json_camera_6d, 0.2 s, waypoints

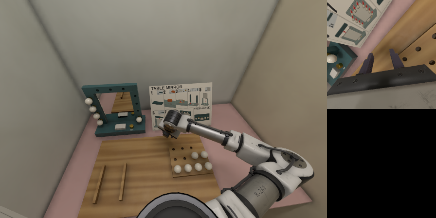R 27 142 699, -6 44 90, 85 49 -19, 46. Base. Head 15 42. Camera 670, 0 -74 -67
{"arm": {"position": [0.027, 0.142, 0.699], "rotation": [0.520, -0.753, 0.403, 0.852, 0.489, -0.187], "gripper": 0.046}, "base": [0.000, 0.000, 0.000], "head": [0.263, 0.735]}

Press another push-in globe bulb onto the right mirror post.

{"arm": {"position": [0.070, 0.147, 0.676], "rotation": [0.538, -0.663, 0.520, 0.840, 0.472, -0.268], "gripper": 0.046}, "base": [0.000, 0.000, 0.000], "head": [0.262, 0.735]}
